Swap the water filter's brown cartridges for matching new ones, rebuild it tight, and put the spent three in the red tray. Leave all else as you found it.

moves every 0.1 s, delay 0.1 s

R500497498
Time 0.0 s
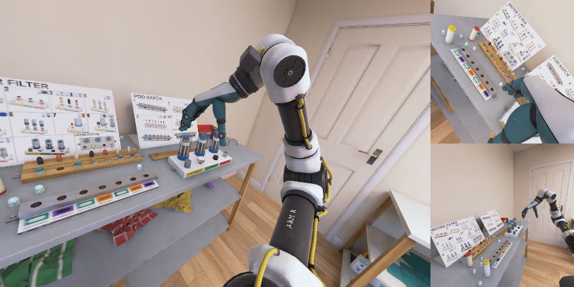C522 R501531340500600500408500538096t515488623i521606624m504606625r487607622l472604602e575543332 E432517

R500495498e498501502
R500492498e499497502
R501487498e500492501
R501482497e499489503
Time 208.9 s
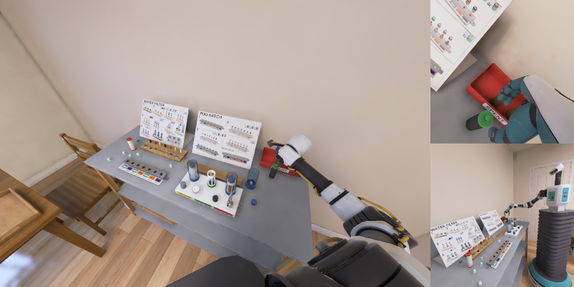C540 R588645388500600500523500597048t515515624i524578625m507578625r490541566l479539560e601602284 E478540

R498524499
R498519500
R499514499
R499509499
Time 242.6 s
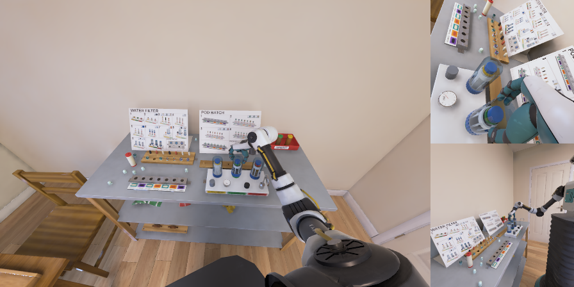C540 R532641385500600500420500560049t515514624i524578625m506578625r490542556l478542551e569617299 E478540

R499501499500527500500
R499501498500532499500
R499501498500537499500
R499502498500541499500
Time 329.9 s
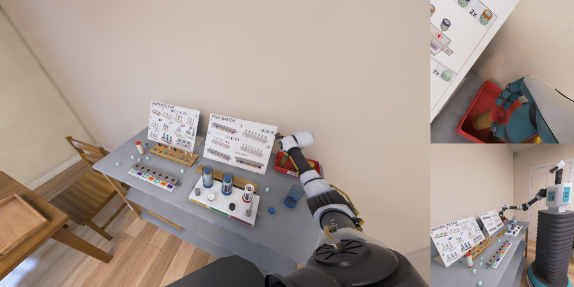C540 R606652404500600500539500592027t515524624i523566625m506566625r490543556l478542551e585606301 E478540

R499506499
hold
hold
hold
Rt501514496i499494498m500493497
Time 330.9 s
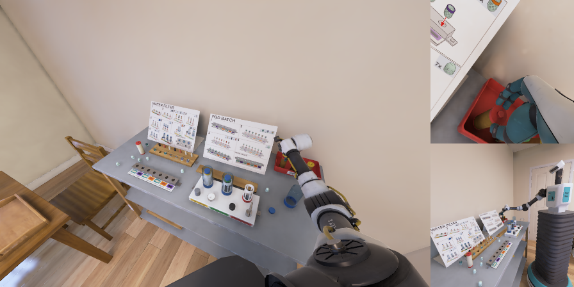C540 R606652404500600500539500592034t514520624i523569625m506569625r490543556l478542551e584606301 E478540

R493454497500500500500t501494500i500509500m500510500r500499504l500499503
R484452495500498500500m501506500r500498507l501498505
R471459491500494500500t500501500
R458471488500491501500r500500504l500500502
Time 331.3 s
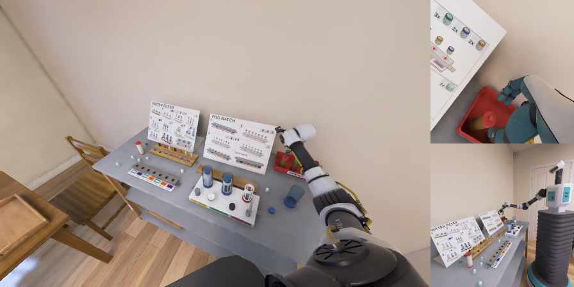C540 R600635402501600500536499593049t515515624i523578625m506579625r490540562l479539556e590602299 E478540

R450484488500489501500r500500502l500500502
R447493490499488500500r500500502
R444498493499487500500r500500502
R445498498500487500500l501500501
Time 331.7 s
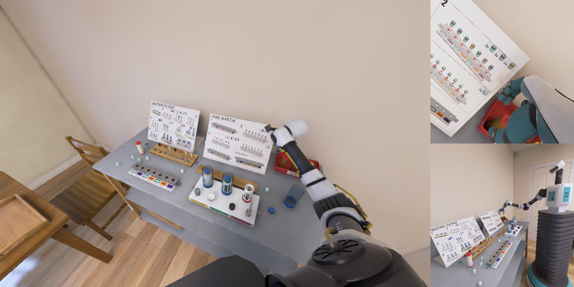C540 R581631399501600500521500598048t515515624i523578625m507579625r490540565l478539558e587607298 E478540

R445498504500486501500r500500501l501500501
R445499510500486501500
R447499516500486500500l500500501
R449499521500486500500
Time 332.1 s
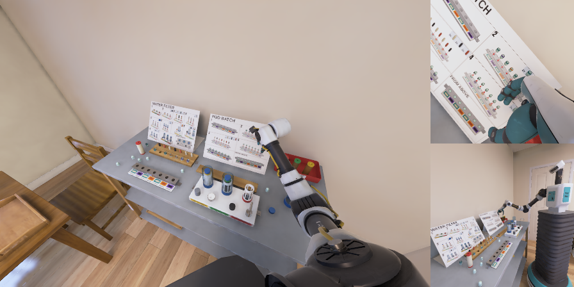C540 R559631402500600500502500600048t515515624i523578625m507579625r490540566l479539559e570613304 E478540

R453498526500486500500
R456498529500486500500
R464501526500488500500
R473503520501491500500
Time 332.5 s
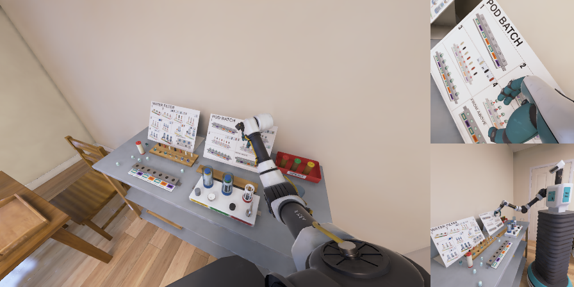C540 R543632413500600499483501599048t515515624i523578625m507579625r490540566l478539560e552609314 E478540

R485502510
R494499503
hold
hold
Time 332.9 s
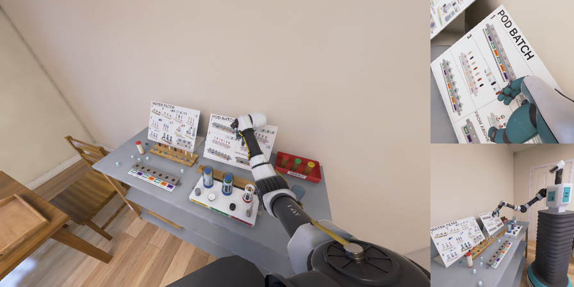C540 R539633416500600500479500598048t515515624i523578625m507579625r490540566l478539560e548607316 E478540

R500498498500500500500
B502501501
R499498499 B506505505
B512511511
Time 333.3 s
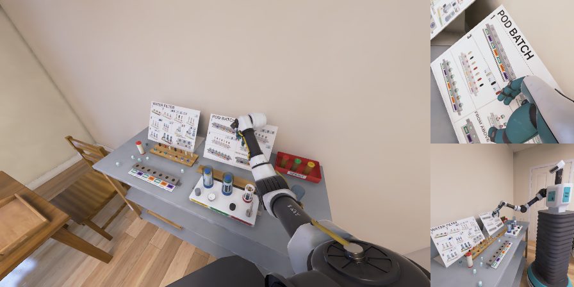C540 R539633416500600500479500598048t515515624i523578625m507579625r490540566l478539560e547607317 E478540

B519517518
B526523524
B532529529
B537533533
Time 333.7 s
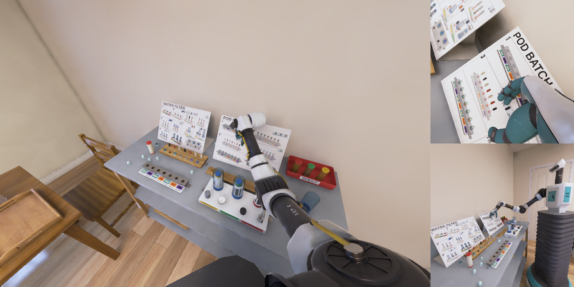C540 R538633416500600500479500598048t515515624i523578625m507579625r490540566l478539560e546607316 E478540

B541537538
B543540540
B546543543
B547543544
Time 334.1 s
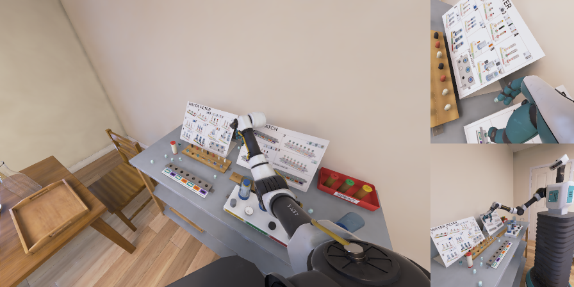C540 R538633416500600500479500598048t515515624i523578625m507579625r490540566l478539560e547607316 E478540

B547543544
B547544544
B545542543
B543540541
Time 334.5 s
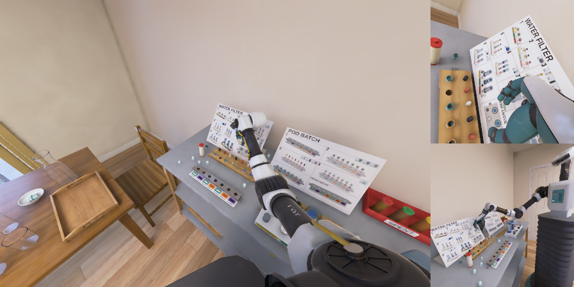C540 R539633416500600500479500598048t515515624i523578625m507579625r490540566l478539560e548607315 E478540

B539535536
B535531532
B530527527
B524522522
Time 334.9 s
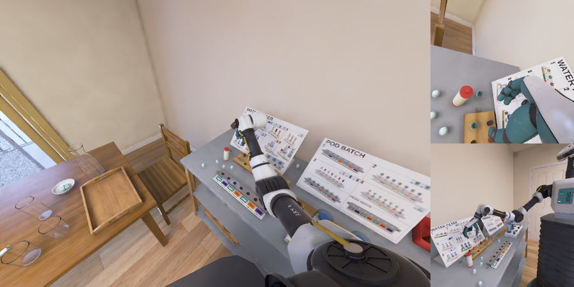C541 R540633415500600500479500598048t515515624i523578625m507579625r490540566l478539560e550607315 E478540

B518516517
B511509511
hold
hold
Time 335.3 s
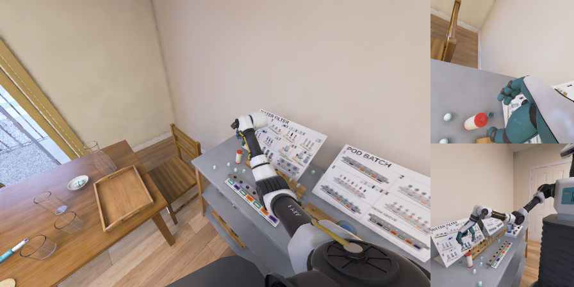C541 R540633415500600500479500598048t515515624i523578625m507579625r490540566l478539560e550607315 E478540

hold
hold
hold
hold
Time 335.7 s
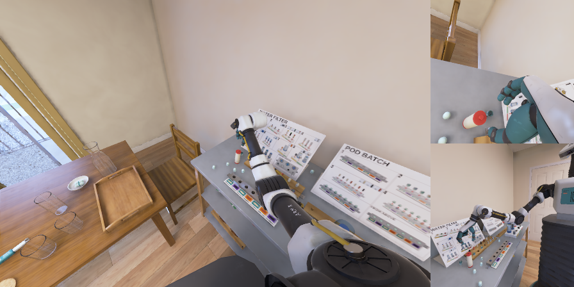C540 R539633416500600500479500598048t515515624i523578625m507579625r490540566l478539560e547607316 E478540

hold
hold
hold
hold
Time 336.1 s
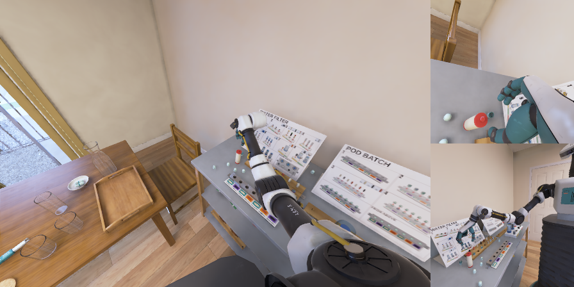C540 R539633416500600500479500598048t515515624i523578625m507579625r490540566l478539560e548607316 E478540

hold
R499511499
R499524500
R499536501
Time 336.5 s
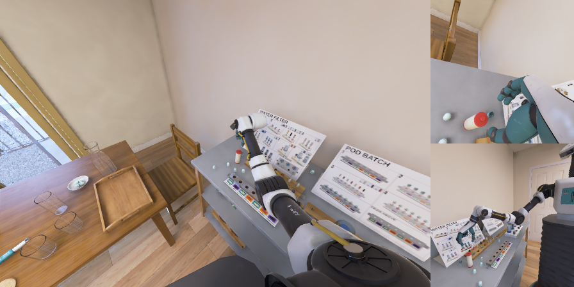C540 R539638416500600500479500598048t515515624i523578625m507579625r490540566l478539560e548608315 E478540

R499536501
R499532500
R500525499
R500517499
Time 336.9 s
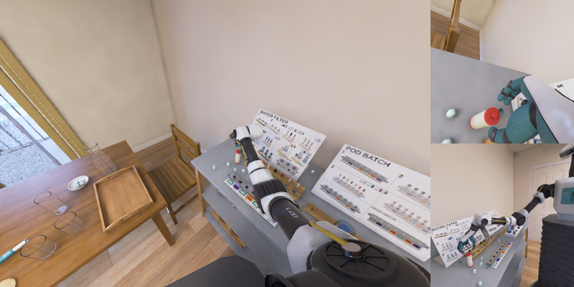C540 R539651417500600500479500598048t515515624i523578625m507579625r490540566l478539560e546610314 E478540

R499513498
R499507499
hold
hold
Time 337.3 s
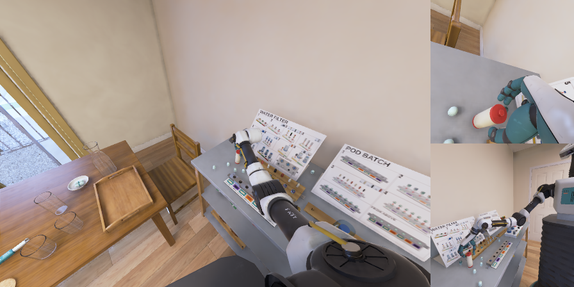C540 R539655417500600500479500598048t515515624i523578625m507579625r490540566l478539560e546610314 E478540

hold
Rt500505500i500495500m500495500
hold
Rt500505500m500495500
Rt500504500i500496500m500495500
Rt500504500i501496500m500495500
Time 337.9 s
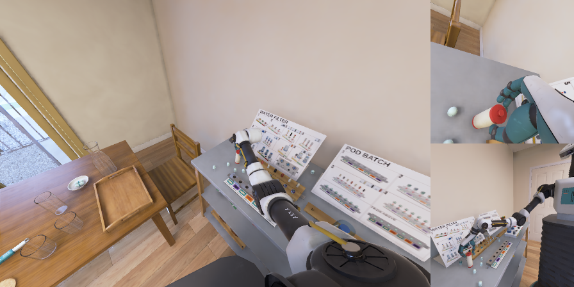C540 R539655417500600500479500598038t515520625i523573625m506573625r490540566l478539560e546610314 E478540

Rt500504500i501496500m500495500
Rt500505500i500496500m500495500
Rt500505500i500495500m500495500
Rt499500500i500495500m500500499
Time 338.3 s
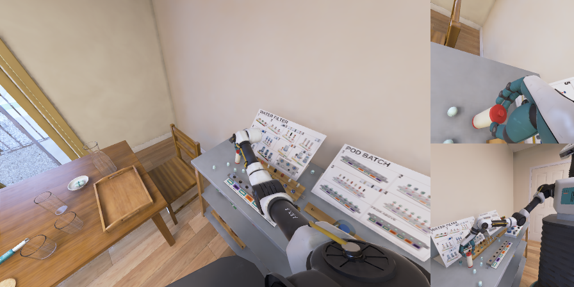C540 R539655417500600500479500598030t515524625i524568625m506568626r490540566l478539560e546610314 E478540

Rt500507498i499498499m500497498r500500499
Rt501515496i499496498m500494497r500500497l501500497
Rt502519495i499495498m499492498
Rt501514497m499493498r500500497
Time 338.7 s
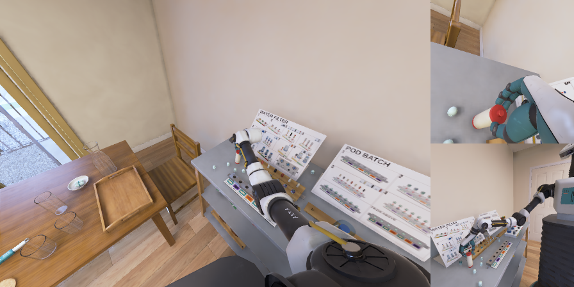C540 R539655417500600500479500598028t515525624i524568625m507567625r490540564l479539558e546610314 E478540

Rr500500497l501500498
Rl501500498
R499492498t501514497i499493499r500500497l500500498
R499483498m500492498l500500498
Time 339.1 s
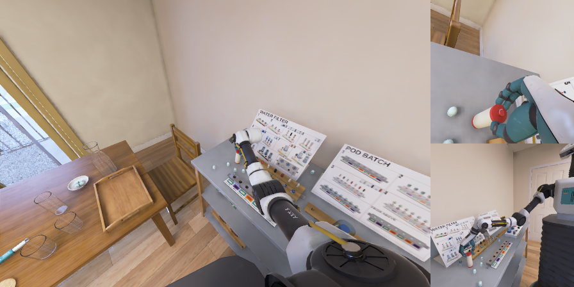C540 R539655417500600500479500598027t515526624i524568625m506567625r490540561l479539555e546610314 E478540

R501471497t501515496r500501497l500500498
R503461494500501500500i499493498l500501498
R508455487500503500500t501517496i499492498m500491497r500501498l500501498
R514455479500505500500t501518495i499491497m500491496r500501498
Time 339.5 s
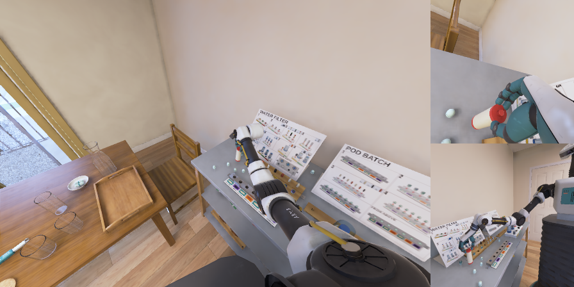C540 R539644416500600500480500598027t515526624i524568625m506567626r490541558l478540553e549610313 E478540

R519458472500506500500l500501499
R522462467500507500500r500501499
R525465463500508500500r500501499l500501499
R526467462499508500500
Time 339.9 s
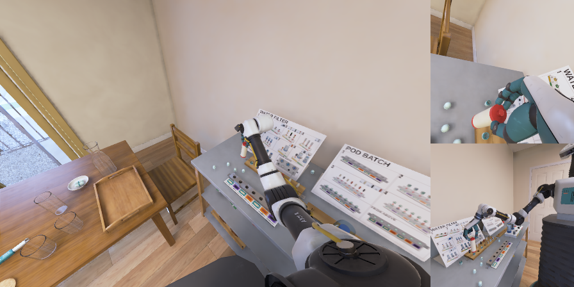C540 R547628405500600501489499599026t515526624i524567625m506567625r490542556l478541551e562613307 E478540

R526467462499508500500
R525467463499508500500
R523470465499508500500
R521473469500507500500
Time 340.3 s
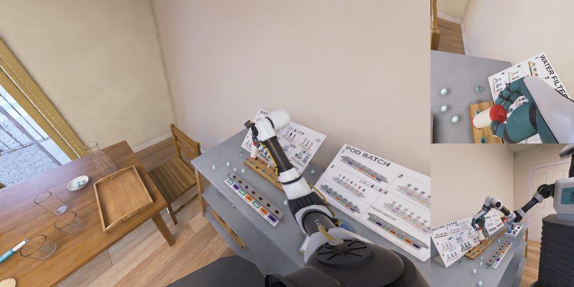C540 R558616391500600501500499600026t515526624i524567625m506567625r490542556l478542551e582609300 E478540

R514480478500505500500
R507488488
hold
hold
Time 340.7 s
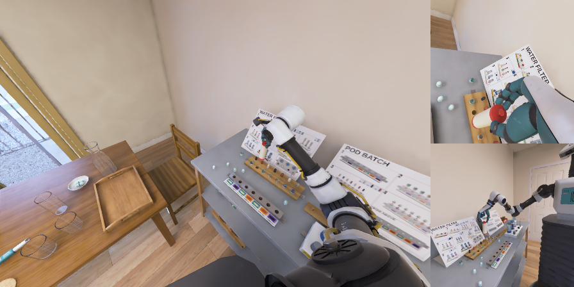C540 R562610384500600501506499600026t515526624i524567625m506567625r490542556l478542551e593602297 E478540

hold
R498499500499500500500
hold
R499498499 B499500497
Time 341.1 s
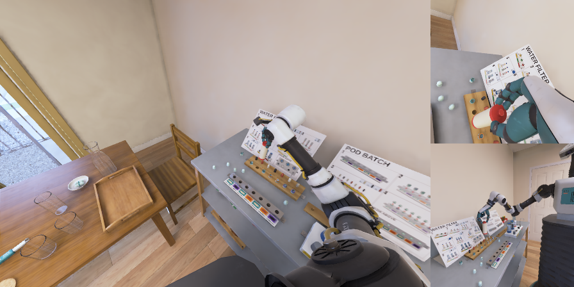C540 R562610384500600500506500600026t515526624i524567625m506567625r490542556l478542551e593602297 E478540

B497500490
B493499478
B489499466
B485498454
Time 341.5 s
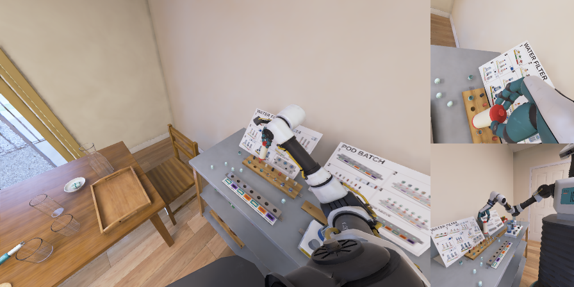C541 R563610383500600499506500600026t515526624i524567625m506567625r490542556l478542551e595602294 E478540

B483498444
B480498435
B478499428
B475499423
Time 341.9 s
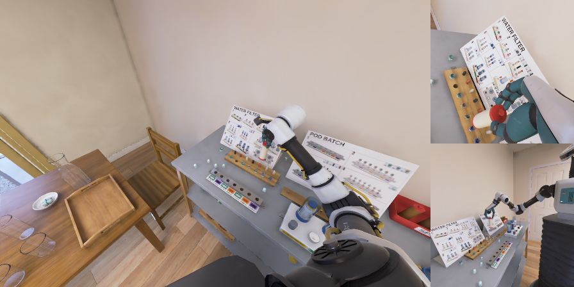C540 R563610383500600500506500600026t515526624i524567625m506567625r490542556l478542551e595602292 E478540

B475499420
B474498416
B474498417
B474498418
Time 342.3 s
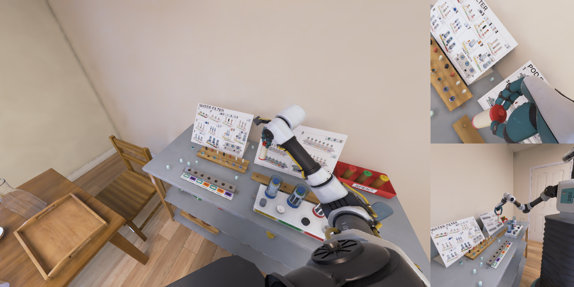C540 R562610384500600500506500600026t515526624i524567625m506567625r490542556l478542551e595602293 E478540

B476499423
B478499427
B480499435
B482499444
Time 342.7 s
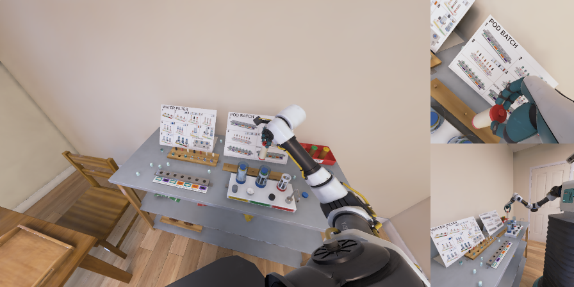C540 R562610384500600500506500600026t515526624i524567625m506567625r490542556l478542551e594602294 E478540

B486499455
B489499465
B493499478
B497499490
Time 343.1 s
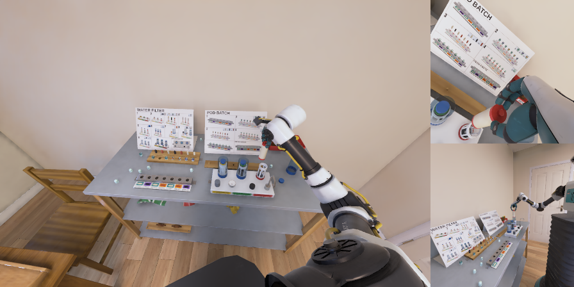C540 R562610384500600500506500600026t515526624i524567625m506567625r490542556l478542551e593602297 E478540

hold
hold
hold
hold
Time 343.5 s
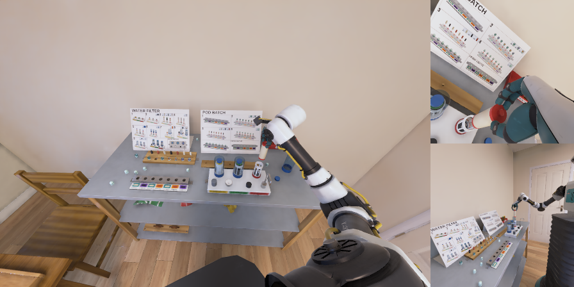C540 R562610384500600500506500600026t515526624i524567625m506567625r490542556l478542551e593602297 E478540

hold
R499510494506500499500
R497522490511500498500t500518495i498491498m501492498r499501500
R496527488512500498500
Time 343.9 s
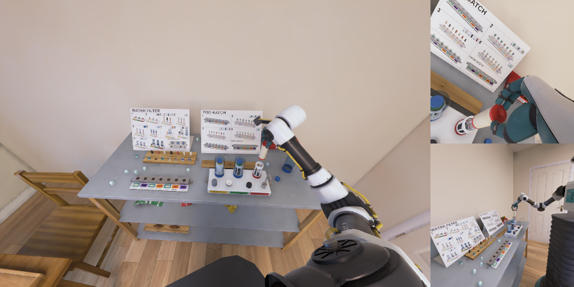C540 R563613383501600504506496600026t515526624i524567625m506567625r490542556l478542551e598602291 E478540

R496522490511500499500
R497512494507500500500
hold
R498499500
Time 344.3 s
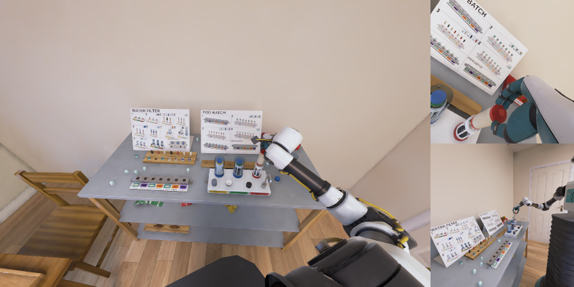C540 R561621380502599517506483598027t514526624i524567625m507568626r490543556l478542551e603601284 E478540

hold
hold
hold
Rt502518495m499491497
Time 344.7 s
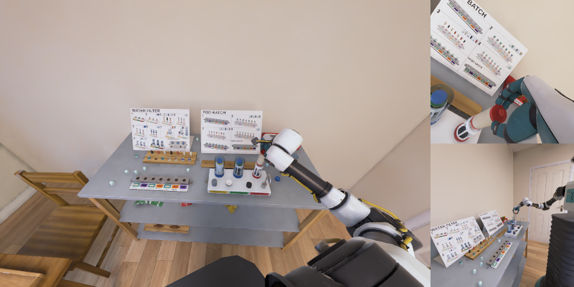C540 R562621380502599517506483598027t514526624i524567625m507568626r490543556l478542551e603601283 E478540

R498499500
R498499501
hold
hold
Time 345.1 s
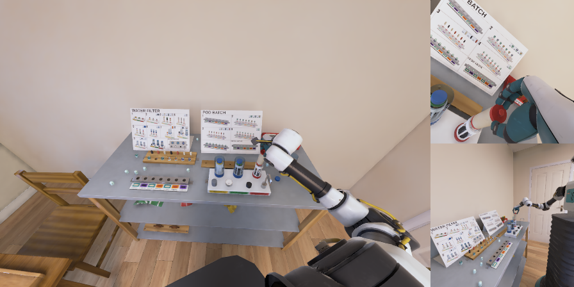C540 R562621381502599517506483598027t515526624i524567625m506567626r490543556l478542551e602602284 E478540

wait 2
R498501499501500499500
R498503499502500498500
R498504498
R499503498
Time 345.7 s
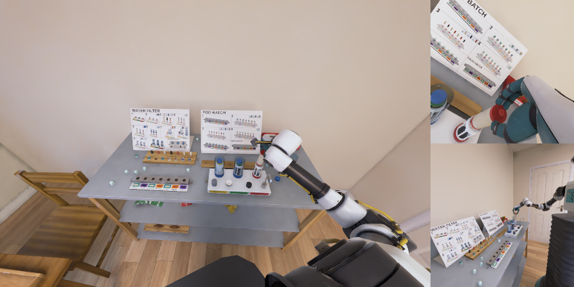C540 R561622380504598518506482598027t515526624i524567625m506567626r490543556l478542551e601604283 E478540

R498502497
R498502497
R498501499499500500500
R499501502497500500500
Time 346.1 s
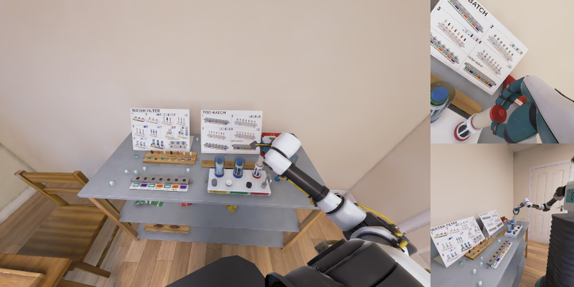C540 R561624379504598518506482598027t515526624i524567625m506567626r490543556l478542551e601604282 E478540

R499501505495500500500
R499501506495501500500
R499500507495500500500t503518495
R499500507494500500500
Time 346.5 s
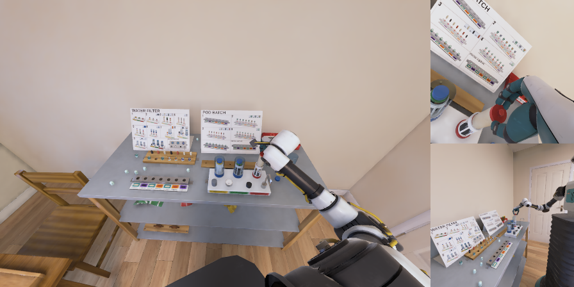C540 R562625381504599512506487599027t515526624i524567625m506567626r490543556l478542551e596608285 E478540

R499501506494500500500
R499501506494500500500
R499501505494500501500
R498502504
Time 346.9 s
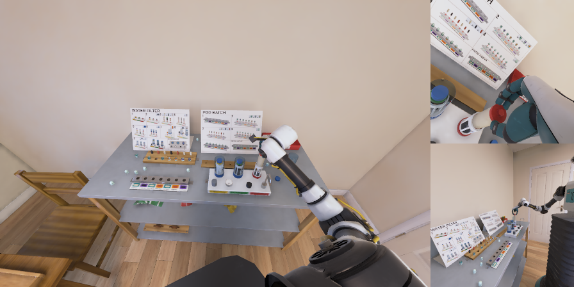C540 R562626384503600504506496600027t516526624i524567625m506567626r490543556l478542551e589611290 E478540

R499503501
R499505499
R499504499
R499504499
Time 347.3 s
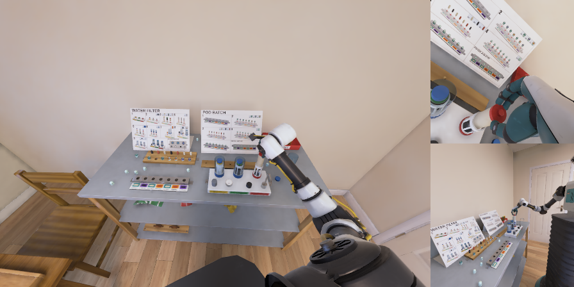C540 R562628384502600501506499600027t516526624i524568625m506567626r490543556l478542551e588612290 E478540

R499504499
R499504499t500518495
R499504499
R499505499
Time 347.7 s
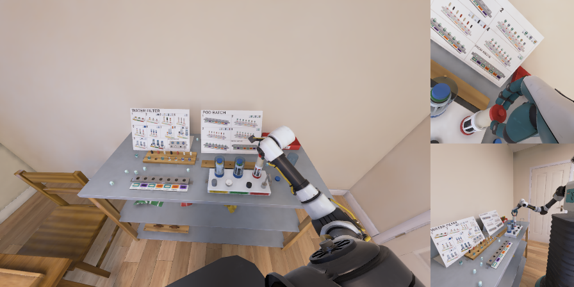C540 R562630384502600502506498600027t516526624i524567625m506567626r490543556l478542551e587613289 E478540

R499505499
R499505499
R499504500
R499504499
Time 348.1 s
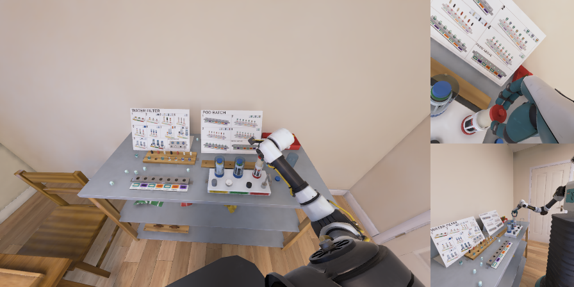C540 R562633384502600502506498600027t515526624i524567625m506567626r490543556l478542551e587614289 E478540

R498504499
R499504499
hold
hold
